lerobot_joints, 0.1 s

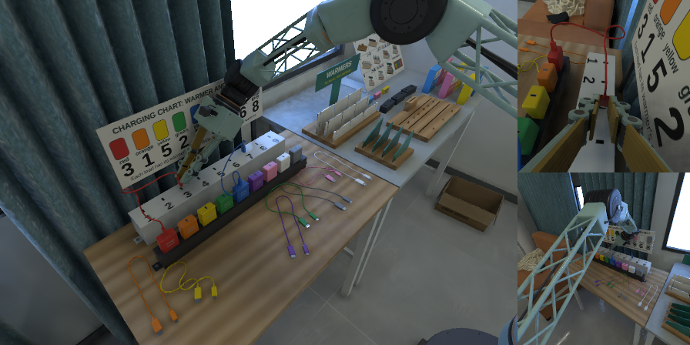R joints -10 61 65 57 56 -114, 1030 412 132, 6 71 -70, 100 -4 4, 16. Torso joints 90. Camera 370 715 744, 55 -51 -66, -69 -72 -2
{"j1.pos": -9.9, "j2.pos": 61.2, "j3.pos": 65.3, "j4.pos": 56.8, "j5.pos": 56.2, "j6.pos": -113.7, "grip.pos": 9, "t1.pos": 89.9}

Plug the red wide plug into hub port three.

{"j1.pos": -9.8, "j2.pos": 61.6, "j3.pos": 65.4, "j4.pos": 57.2, "j5.pos": 55.9, "j6.pos": -114.4, "grip.pos": 5, "t1.pos": 89.8}
